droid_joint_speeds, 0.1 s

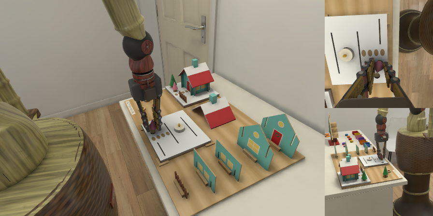R joints -33 7 40 117 0 16 110, 344 203 59, 0 0 -100, -97 -22 0, 23. Torso joints 249. Camera 338 -312 475, 8 82 -57, 98 -17 -11

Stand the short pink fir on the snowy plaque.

[-0.01, 0.03, 0.04, -0.01, 0.00, -0.06, 0.02, 0.87, 0.000]
